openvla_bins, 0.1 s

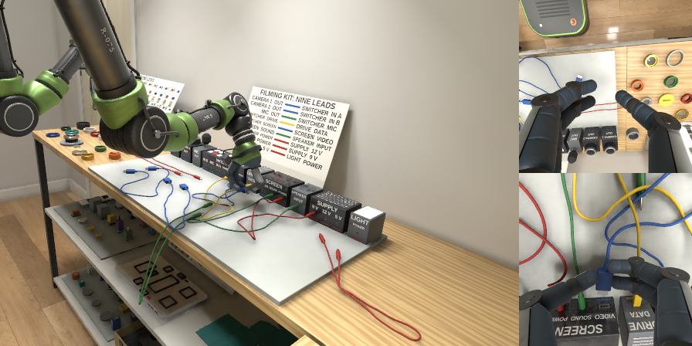R -46 54 1054, -10 92 38, -75 -32 58, 11, tips 0 -17 129, 12 11 130, -12 13 131. L -525 -224 1192, -8 94 33, -56 -31 77, 24, tips 0 21 146, 12 -19 147, -12 -20 147. Base. Camera 447, 7 -94 -33

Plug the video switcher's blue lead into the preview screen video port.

131 131 132 127 126 127 1 128 128 128 128 128 128 128 128 128 128 128 128 128 128 128 49 128 128 128 128 128 128 128 128 128 128 128 128
